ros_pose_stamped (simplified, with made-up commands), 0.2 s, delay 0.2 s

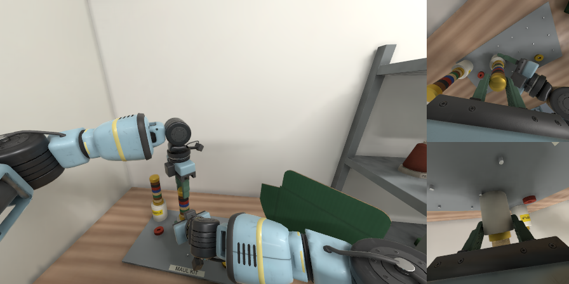R 528 271 69, 52 63 -58, -77 64 0, 57. L 529 272 203, 1 -1 -100, -54 -84 0, 35. Base. Camera 197 33 522, 88 34 -34, 36 -93 0
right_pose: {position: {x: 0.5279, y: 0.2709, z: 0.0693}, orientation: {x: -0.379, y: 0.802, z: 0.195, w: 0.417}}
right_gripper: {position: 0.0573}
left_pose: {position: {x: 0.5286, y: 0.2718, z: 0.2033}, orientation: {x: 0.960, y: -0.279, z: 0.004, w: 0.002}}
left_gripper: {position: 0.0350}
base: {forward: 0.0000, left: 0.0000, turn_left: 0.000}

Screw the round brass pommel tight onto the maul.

right_pose: {position: {x: 0.5271, y: 0.2703, z: 0.0693}, orientation: {x: -0.384, y: 0.799, z: 0.203, w: 0.416}}
right_gripper: {position: 0.0853}
left_pose: {position: {x: 0.5287, y: 0.2717, z: 0.2033}, orientation: {x: 0.958, y: -0.288, z: 0.001, w: -0.002}}
left_gripper: {position: 0.0518}
base: {forward: -0.0001, left: -0.0001, turn_left: 0.000}
